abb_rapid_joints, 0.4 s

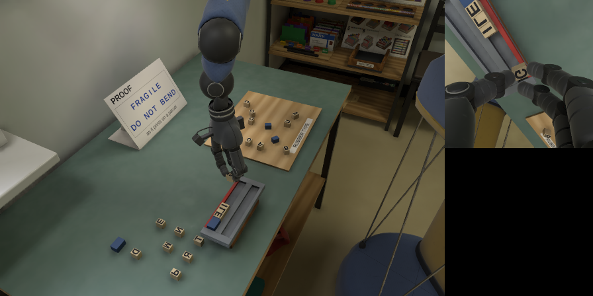R joints 105 28 -116 109 -64 13 -119, 692 -71 118, -10 9 -99, 31 -94 -12, 8, tips 0 -17 176, 15 20 179, -15 9 175. Torso joints 666. Camera 782 595 797, -7 -75 -66, -99 14 -4
MoveAbsJ [105.3,28.3,-116.2,108.7,-64.0,13.1,-119.3], vmax, fine, tool0;
g_MoveTo 8.2;
Set_thumb [0.0,-16.6,175.9];
Set_index [15.2,19.6,178.6];
Set_middle [-15.2,8.7,175.0];
Set_torso [666.1];

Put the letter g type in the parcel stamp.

MoveAbsJ [104.9,22.8,-116.6,104.2,-63.0,15.3,-126.5], vmax, fine, tool0;
g_MoveTo 0.0;
Set_thumb [0.0,-8.4,172.2];
Set_index [15.2,5.8,173.9];
Set_middle [-15.2,9.0,175.1];
